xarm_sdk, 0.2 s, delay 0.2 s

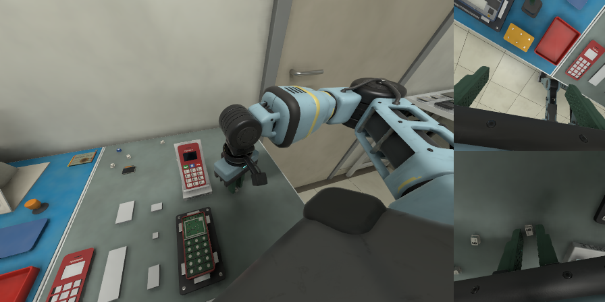R 410 -215 23, 0 0 -100, -11 99 0, 20. L 417 364 213, 0 0 -100, 0 -100 0, 110. Base. Head -35 43. Camera 214 -47 404, 60 -42 -68, -57 -82 0
right.set_servo_cartesian([410.4, -215.3, 23.3, -179.9, -0.1, -173.4])
right.set_gripper_position(152)
left.set_servo_cartesian([416.9, 364.5, 213.1, 180.0, 0.0, 0.0])
left.set_gripper_position(850)
base.move(0.0, 0.0, 0.0)
head.move(-34.9, 43.0)

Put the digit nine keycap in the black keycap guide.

right.set_servo_cartesian([410.4, -215.3, 19.3, -179.9, -0.1, -173.4])
base.move(-0.1, 0.2, 0.0)
